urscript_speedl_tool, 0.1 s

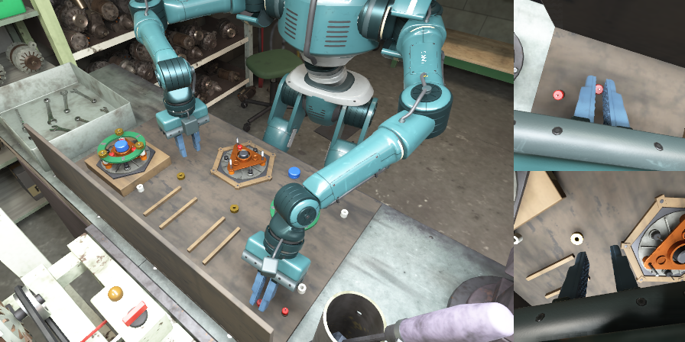R -172 547 620, 1 100 1, 81 -1 59, 29. L 5 608 256, -29 86 -41, -82 0 58, 11. Base. Camera 650, 0 71 70, 100 0 0

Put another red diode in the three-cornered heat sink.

speedl(in_tool([0.039, -0.225, 0.058, 0.01, 0.07, -0.38]), a=5) # right
rq_move(189) # right
speedl(in_tool([-0.059, 0.122, -0.152, 0.00, 0.00, 0.00]), a=5) # left
rq_move(255) # left
set_base([0.000, 0.000, 0.00])
